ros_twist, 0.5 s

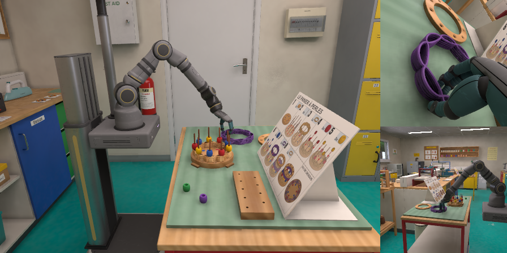R 532 68 28, 0 0 -100, 74 -67 0, 19, tips 13 24 105, 20 56 105, 5 55 105. Base. Camera 438 -1157 495, -7 94 -33, 100 6 -3

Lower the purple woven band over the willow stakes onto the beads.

twist: {linear: {x: 0.000, y: 0.000, z: 0.000}, angular: {x: 0.00, y: 0.00, z: 0.00}}
gripper: {position: 0.000}
thumb: {thumb_x: 0.002, thumb_y: 0.018, thumb_z: -0.003}
index: {index_x: 0.000, index_y: -0.014, index_z: 0.000}
middle: {middle_x: 0.000, middle_y: -0.017, middle_z: -0.002}
cmd_vel: {linear: {x: 0.000, y: 0.000}, angular: {z: 0.000}}
